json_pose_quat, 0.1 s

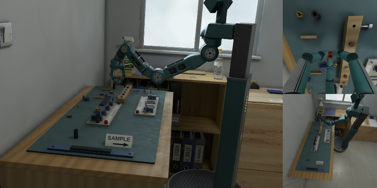R 622 170 935, 1 0 -100, -98 19 -1, 13, tips 0 -14 153, 13 8 152, -12 7 153. Base. Camera -362 1843 1409, 42 -87 -27, -90 -44 5
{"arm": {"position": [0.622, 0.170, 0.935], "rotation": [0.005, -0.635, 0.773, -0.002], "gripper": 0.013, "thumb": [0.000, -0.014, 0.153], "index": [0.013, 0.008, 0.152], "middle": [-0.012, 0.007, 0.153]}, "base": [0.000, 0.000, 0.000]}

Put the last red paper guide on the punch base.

{"arm": {"position": [0.607, 0.165, 0.937], "rotation": [0.000, -0.635, 0.773, 0.000], "gripper": 0.000, "thumb": [0.000, -0.011, 0.151], "index": [0.010, 0.006, 0.150], "middle": [-0.008, 0.005, 0.150]}}
